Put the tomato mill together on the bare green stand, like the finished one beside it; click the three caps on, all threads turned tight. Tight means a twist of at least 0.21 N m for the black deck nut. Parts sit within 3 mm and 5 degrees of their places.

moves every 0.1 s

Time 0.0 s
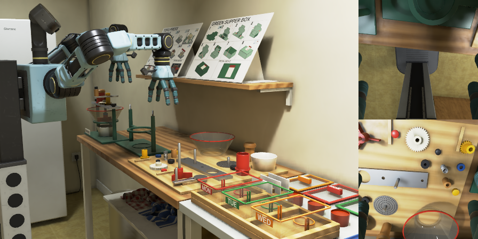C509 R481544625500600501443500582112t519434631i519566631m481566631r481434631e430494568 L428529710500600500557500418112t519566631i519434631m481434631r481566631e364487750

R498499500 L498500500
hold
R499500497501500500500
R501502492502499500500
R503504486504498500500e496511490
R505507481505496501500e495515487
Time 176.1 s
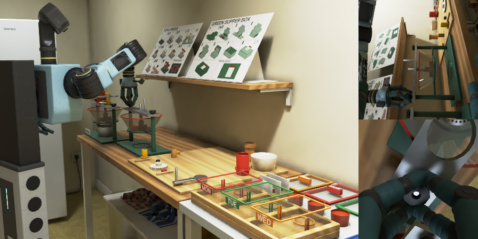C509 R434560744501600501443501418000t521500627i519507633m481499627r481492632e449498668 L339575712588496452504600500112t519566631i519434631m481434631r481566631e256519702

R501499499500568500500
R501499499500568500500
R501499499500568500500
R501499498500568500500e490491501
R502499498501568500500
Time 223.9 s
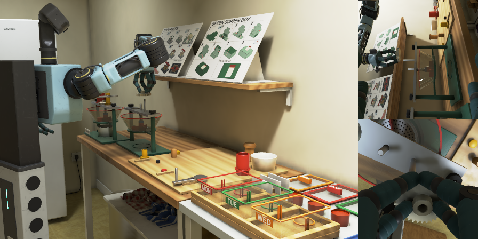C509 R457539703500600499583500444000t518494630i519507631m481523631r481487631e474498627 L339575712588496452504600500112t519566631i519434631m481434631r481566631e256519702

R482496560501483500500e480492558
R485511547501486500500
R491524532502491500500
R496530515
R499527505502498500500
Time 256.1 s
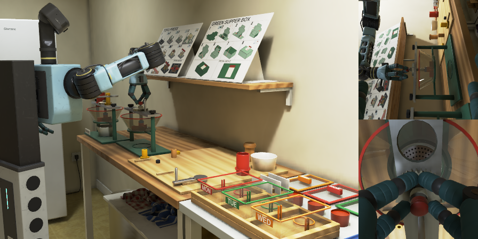C509 R449555719500600500590500543000t518493629i519508629m481518631r481484631e470502645 L339575712588496452504600500112t519566631i519434631m481434631r481566631e256519702

Rt500502499i500498499m500492497r500508497
R500501498t500508497i500488495m500484494r500516494
R500502498t500511495i500484492m500480492r500520491
R500503498t500503498i500492496m500485494r500515494
Rt500490501i500507501m500496498r500502498
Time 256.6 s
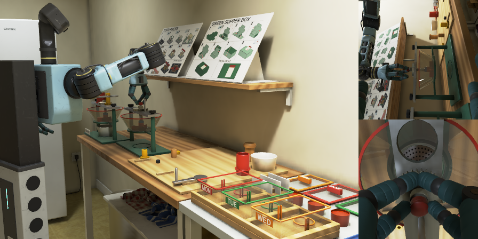C509 R449556719500600500590500543000t519494629i519506628m481517630r481485630e470502645 L339575712588496452504600500112t519566631i519434631m481434631r481566631e256519702

Rt500481503i500518503m500505501r500493501
Rt500482503i500519504m500507501r500491501
Rt500488501i500514502m500507501r500491501
Rt500496500m500504500r500495500
R500499499i500502500r500498500
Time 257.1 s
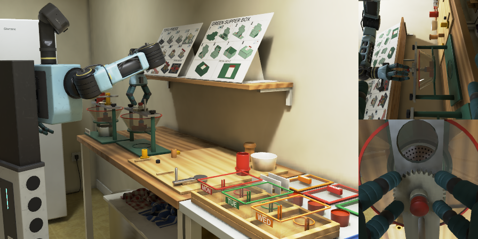C509 R449556719500600500590500543034t519475631i519525631m481524631r481475631e470502645 L339575712588496452504600500112t519566631i519434631m481434631r481566631e256519702

hold
Rr500501500
Rt500501500i500499500
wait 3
R501496498
R501492498
R501489498
R501489498
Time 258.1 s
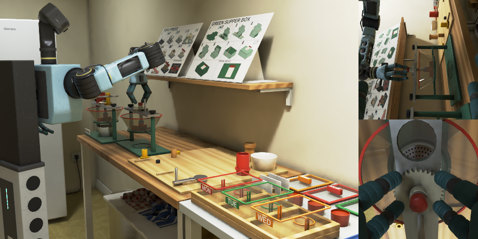C509 R449554719500600500590500543032t519476631i519524631m481524631r481476631e470501645 L339575712588496452504600500112t519566631i519434631m481434631r481566631e256519702

R501492498
hold
hold
Rt500505500i500495500m500496500r500505500
hold
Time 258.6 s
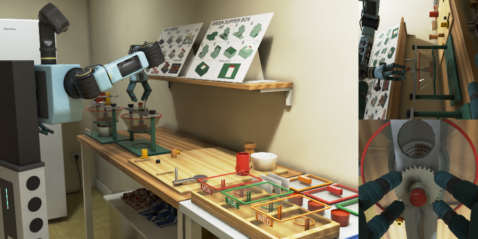C509 R449552719500600500590500543030t519477631i519523631m481524631r481477631e470501645 L339575712588496452504600500112t519566631i519434631m481434631r481566631e256519702

R500500498t500505500i500495500m500496500r500505500
Rt500505500i500495500m500496500r500505500
Rt500505500i500495500m500496500r500505500
Rt500505500i500495500m500496500r500505500
Rt500505500i500495500m500496500r500505500
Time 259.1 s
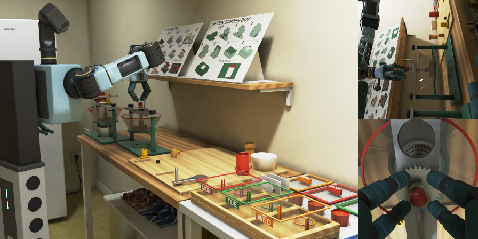C509 R449552718500600500590500543014t518485631i519516631m481518631r481485631e470501645 L339575712588496452504600500112t519566631i519434631m481434631r481566631e256519702

Rt500505500i500495500m500496500r500505500
Rt500505500i500495500m500496500r500505500
Rt500505500i500495500m500496500r500505500
Rt500505500i500495500m500496500r500505500
Rt500505500i500495500m500496500r500505500
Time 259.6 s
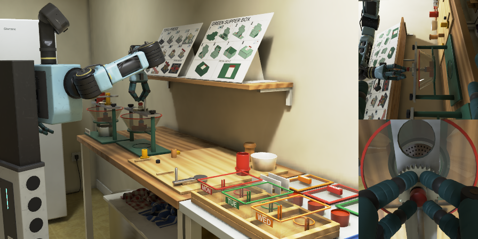C509 R449552718500600500590500543000t518493631i519509631m481512631r481492631e470501645 L339575712588496452504600500112t519566631i519434631m481434631r481566631e256519702

Rt500503500i500495500m500496500r500504500
R500502499m500496500r500503500
R500505499m500496500
R500507498t500503499m500499500r500502499
R500509498t500505498i500492497m500495498r500506498
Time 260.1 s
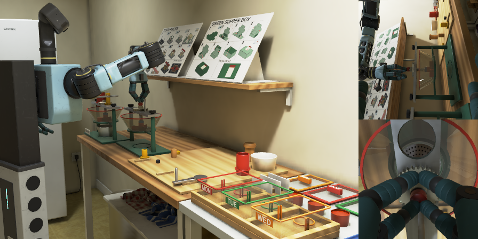C509 R449553718500600500590500543000t518494632i519507632m481509631r481496631e470501645 L339575712588496452504600500112t519566631i519434631m481434631r481566631e256519702

R501511499r500505498
R502513499t500505498
R502513499
Rm500494498
Ri500493497
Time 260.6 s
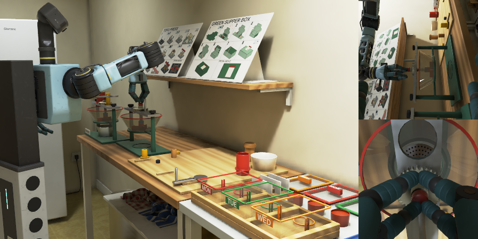C509 R448553718501600500590499543000t518494632i519507632m481511631r481497629e470501645 L338575712588496452504600500112t519566631i519434631m481434631r481566631e256519703

Rt500504498i500494497
hold
R502511499
R502508499i500494497
R502504499
R502499499t500503498
R502496499i500495497
R502496499
